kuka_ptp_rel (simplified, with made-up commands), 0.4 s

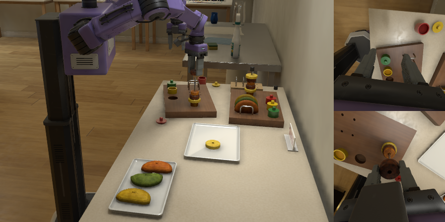R joints 121 21 58 96 -38 -83 53, 491 -58 188, 0 0 -100, 54 -84 1, 42. L joints 140 64 45 122 -44 -99 -28, 426 276 216, 1 4 -100, 95 -30 0, 56. Torso joints 813. Base. Camera 339 -1600 649, 2 92 -39, 100 -2 1

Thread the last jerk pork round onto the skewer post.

R: PTP_REL {A1 -0.80, A2 -0.17, A3 -0.54, A4 0.07, A5 -1.14, A6 1.18, A7 -0.24}
R: GRIP(41.1)
L: PTP_REL {A1 -0.02, A2 0.02, A3 -0.01, A4 -0.04, A5 -0.01, A6 0.00, A7 -0.05}
